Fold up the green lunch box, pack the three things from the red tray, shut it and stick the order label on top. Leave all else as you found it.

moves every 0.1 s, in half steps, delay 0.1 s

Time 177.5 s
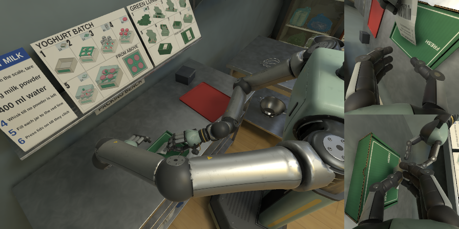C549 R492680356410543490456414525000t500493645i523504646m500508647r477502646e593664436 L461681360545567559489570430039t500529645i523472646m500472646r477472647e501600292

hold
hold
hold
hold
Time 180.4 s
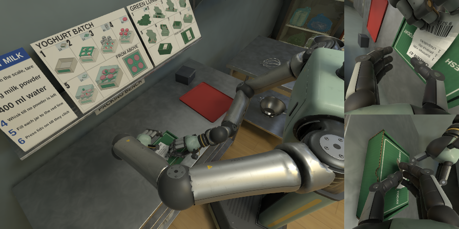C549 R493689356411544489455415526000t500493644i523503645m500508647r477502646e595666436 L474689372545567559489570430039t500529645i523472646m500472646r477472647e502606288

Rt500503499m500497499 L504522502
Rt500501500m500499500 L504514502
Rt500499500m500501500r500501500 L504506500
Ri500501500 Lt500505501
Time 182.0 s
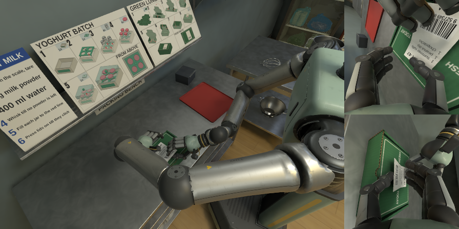C549 R493689356411544489455415526025t500475644i523517646m500517647r477517647e595666436 L475692373545567559489570430037t500527644i523472646m500472646r477472647e502608289

Rt500504500 L523502483t500513502
Rt500504500 L527502478t500513502
Rt500504500 L527504476
L527506478500500500500t500512502
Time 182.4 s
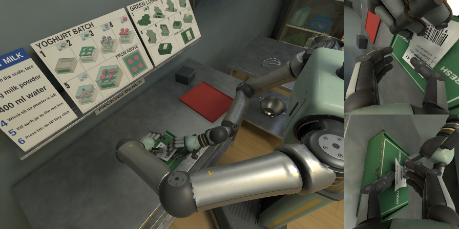C549 R493689356411544489455415526021t500478644i523517646m500517647r477517647e595666436 L478692370545567559489570430039t500529645i523472646m500472646r477472647e503607284

L527506480
L519506485
Rt500502501 L511506491
hold
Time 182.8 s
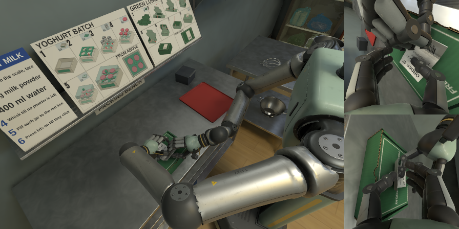C549 R493689356411544489455415526019t500480645i523517646m500517647r477517647e595666436 L482692366545567560488571430040t500530645i523472646m500472646r477472647e505607278

Lt500510502
Rt500501500
hold
hold
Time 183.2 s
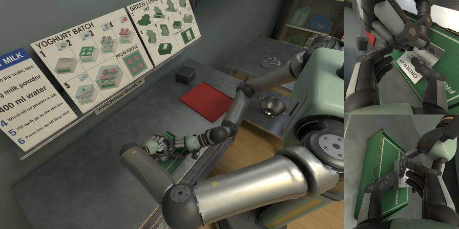C549 R493689356411544489455415526018t500482645i523517646m500517647r477517647e595666436 L482692366545567560488570430040t500530645i523472646m500472646r477472647e505607277

R508498495t500500499e494496500 Lt500510501
R513500491 Lt500509501
R517500487t500499499
R521498483
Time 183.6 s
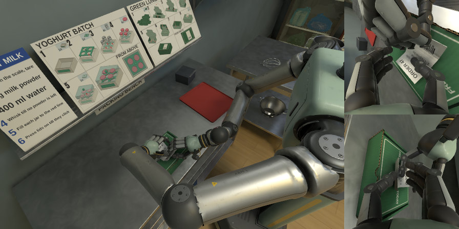C549 R495689355411544489455415526019t500480645i523517646m500517647r477517647e594666436 L482692366545567559488570430040t500530645i523472646m500472646r477472647e505607277

R523496481
R527498478t500503499
R527498478 L504506500t500509501
R525498478
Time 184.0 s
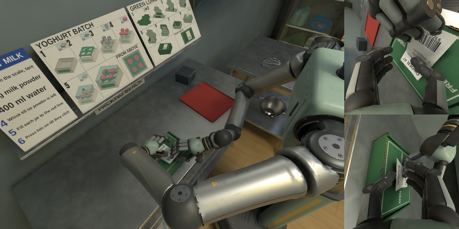C549 R498690352411544490455415526020t500479645i523517646m500517647r477517647e594666435 L482692366545567559489570430040t500530645i523472646m500472646r477472647e505607277

R519498483 Lt500508501
R511496491
Lt500508502
hold
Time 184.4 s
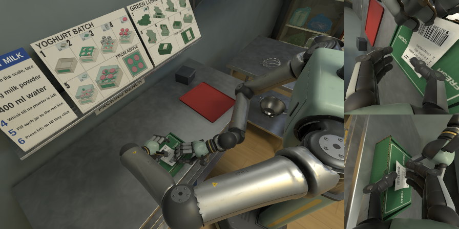C549 R501690349411544489455415526018t500481645i523517646m500517647r477517647e593666433 L482692366545567559489570430039t500529644i523472646m500472646r477472647e505607277

hold
hold
hold
hold
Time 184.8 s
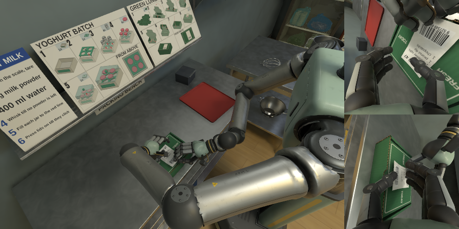C549 R501690349411544489455415526018t500481645i523517646m500517647r477517647e593666433 L482692366545567559489570430039t500529645i523472646m500472646r477472647e505607277

R500500500
hold
hold
hold
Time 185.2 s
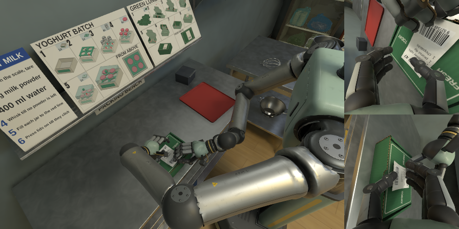C549 R501690349411544489455415526018t500481645i523517646m500517647r477517647e593666433 L482692366545567559489570430039t500529645i523472646m500472646r477472647e505607277

R529478522t500497500i500504500m500503500r500503500e500486528
R555458547502498500500t500498500i500503500m500502500r500502500e504474560 L504502502
R556456565510486503500t500495500i500505500m500505500r500504500e530472590 L508490499
R545464573520472507500t500498500i500501500m500502500r500502500e561468612 L514480495
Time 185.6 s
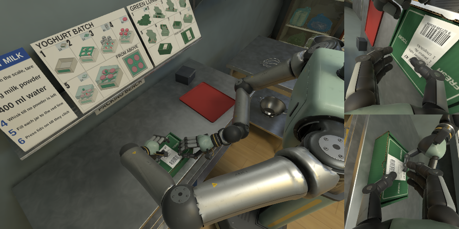C549 R508684356411544488455414524022t500479645i523519646m500519647r477519647e593663439 L482691366545567559489570430040t500530645i523472646m500472646r477472647e505607277

R537466578527462508500t500496500i500503500m500504500r500504500e580452627 L527480482
R537468580531456508500t500498500m500502500r500502500e582430627 L536486472t500498499
R537472584533452508500t500497500i500503500m500503500r500503500e576406619 L530498474t500494499
R536474586532452506500e567390604 L517508487
